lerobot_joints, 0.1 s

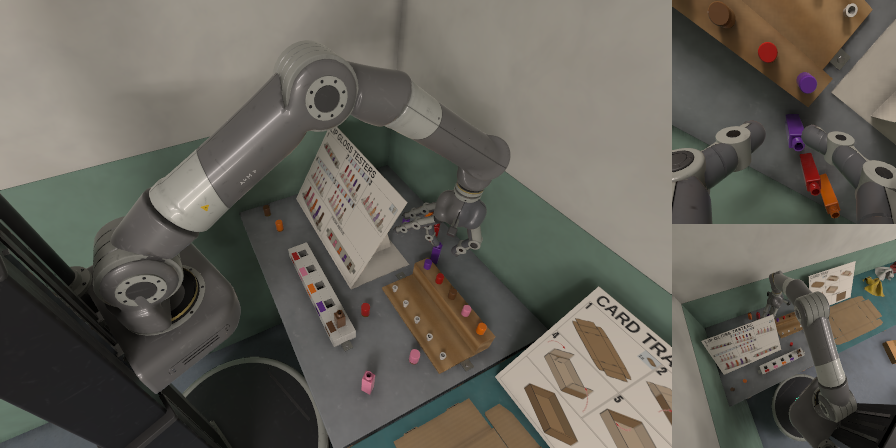R joints 19 50 -6 77 -9 66 -152, 659 -241 128, -3 6 -100, -26 96 7, 33, tips 0 -29 176, 30 124 157, 0 27 178, -30 125 157. Torso joints 807. Base. Camera 47 -483 831, 47 51 -72, 71 -70 -3
{"j1.pos": 19.3, "j2.pos": 50.3, "j3.pos": -6.0, "j4.pos": 77.0, "j5.pos": -9.1, "j6.pos": 65.7, "j7.pos": -151.7, "grip.pos": 21, "thumb_x.pos": 0.0, "thumb_y.pos": -29.3, "thumb_z.pos": 176.1, "index_x.pos": 30.3, "index_y.pos": 124.4, "index_z.pos": 157.0, "middle_x.pos": 0.0, "middle_y.pos": 26.7, "middle_z.pos": 177.9, "ring_x.pos": -30.3, "ring_y.pos": 125.0, "ring_z.pos": 156.6, "t1.pos": 806.9, "forward.pos": 0.0, "left.pos": 0.0, "turn_left.pos": 0.0}

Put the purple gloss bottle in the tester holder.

{"j1.pos": 17.0, "j2.pos": 52.5, "j3.pos": -5.4, "j4.pos": 74.3, "j5.pos": -9.1, "j6.pos": 65.5, "j7.pos": -149.2, "grip.pos": 22, "thumb_x.pos": 0.0, "thumb_y.pos": -29.1, "thumb_z.pos": 176.1, "index_x.pos": 30.3, "index_y.pos": 124.7, "index_z.pos": 156.7, "middle_x.pos": 0.0, "middle_y.pos": 26.2, "middle_z.pos": 177.8, "ring_x.pos": -30.3, "ring_y.pos": 125.1, "ring_z.pos": 156.7, "t1.pos": 806.9, "forward.pos": 0.2, "left.pos": 0.0, "turn_left.pos": 0.0}
